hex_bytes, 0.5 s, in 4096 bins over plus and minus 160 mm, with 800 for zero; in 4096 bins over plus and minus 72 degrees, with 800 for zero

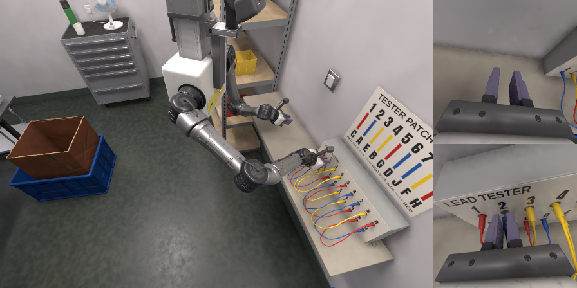R 520 862 587, 86 47 19, 21 1 -98, 11. L 391 831 857, 87 47 15, 17 0 -99, 21. Base. Camera 1004, -2 77 64, 100 3 0

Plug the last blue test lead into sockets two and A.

89C7F08B3800800800FFF800800800800800800C797FD7FE7FF
